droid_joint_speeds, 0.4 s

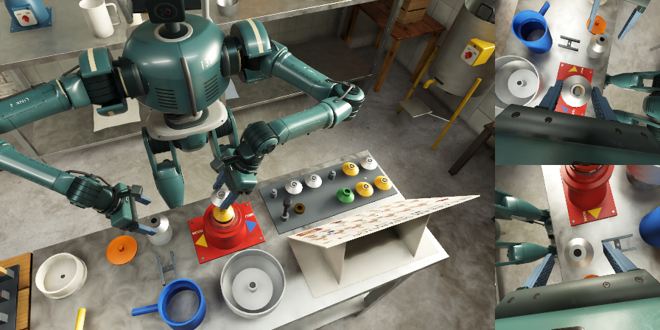R joints 108 73 -125 126 -73 51 -48, 347 -201 120, 1 49 -87, 100 0 0, 92. L joints 84 34 -77 111 -85 72 -14, 409 0 213, 1 -49 -87, -100 -1 0, 54. Torso joints 417. Base. Camera 844 -93 926, -57 21 -80, 35 94 1

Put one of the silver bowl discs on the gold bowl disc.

[0.02, 0.01, 0.01, 0.01, 0.01, 0.02, 0.01, 0.17, -0.18, 0.03, -0.23, 0.01, -0.23, -0.26, -0.06, 0.59, -0.008, 0.000, 0.000, 0.000]
